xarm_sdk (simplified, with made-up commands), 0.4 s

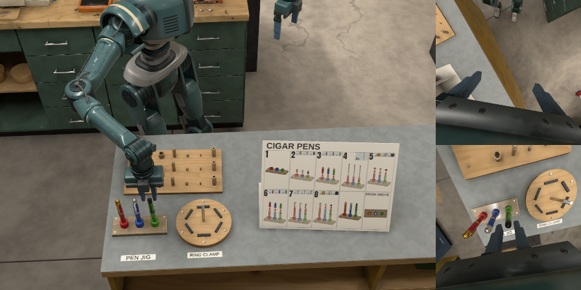R 446 -587 165, 2 1 -100, 80 60 2, 24. L 479 149 375, 0 0 -100, 0 100 0, 110. Base. Camera 1190 -1234 1441, -40 54 -74, 81 58 -1
right.set_servo_cartesian([445.8, -587.3, 164.7, 178.7, 0.1, 126.7])
right.set_gripper_position(185)
left.set_servo_cartesian([479.4, 149.1, 374.9, -179.9, 0.0, -179.9])
left.set_gripper_position(850)
base.move(0.0, 0.0, 0.0)

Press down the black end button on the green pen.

right.set_servo_cartesian([446.0, -586.9, 152.6, 178.7, 0.1, 126.7])
left.set_servo_cartesian([479.2, 149.1, 374.9, -179.9, 0.0, -179.9])
base.move(-0.1, 0.0, 0.0)
